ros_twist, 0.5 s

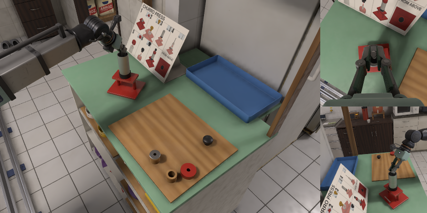R 837 227 239, 56 33 -76, 52 -86 0, 11. Base. Camera 415 -660 833, 41 58 -71, 81 -58 0

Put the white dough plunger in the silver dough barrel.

twist: {linear: {x: 0.000, y: 0.000, z: -0.001}, angular: {x: 0.01, y: 0.01, z: 0.00}}
gripper: {position: 0.040}
cmd_vel: {linear: {x: 0.000, y: 0.000}, angular: {z: 0.000}}
